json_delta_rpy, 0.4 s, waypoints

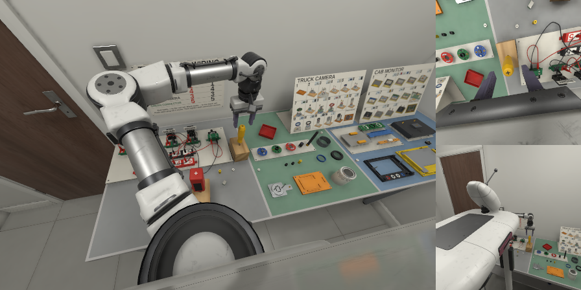R 663 -206 222, -3 0 -100, -5 100 0, 56. Base. Head -11 52. Camera 243 -15 653, 60 -12 -79, -20 -98 0

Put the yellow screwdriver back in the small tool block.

{"arm": {"position": {"x": -37.3, "y": 51.0, "z": 51.8}, "rotation": {"roll": -0.1, "pitch": -0.1, "yaw": 0.0}, "grip": 1.00}, "base": {"forward": 0.2, "left": 0.0, "turn_left": 0.0}, "head": {"pan": 0.1, "tilt": 0.0}}
